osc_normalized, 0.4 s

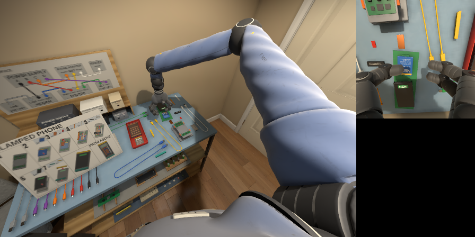R 816 -72 81, 0 -1 -100, -13 99 -1, 51, tips 0 -37 160, 15 36 162, -15 36 162. Base. Head -15 45. Camera 136 -25 693, 68 -17 -71, -25 -97 0

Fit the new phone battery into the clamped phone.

[0.144, -0.156, -0.205, 0.008, -0.004, -0.018, 0.33, 0.000, 0.000, 0.000, 0.000, 0.000, 0.000, 0.000, 0.000, 0.000, 0.000, 0.000, 0.000, 0.000, 0.000]
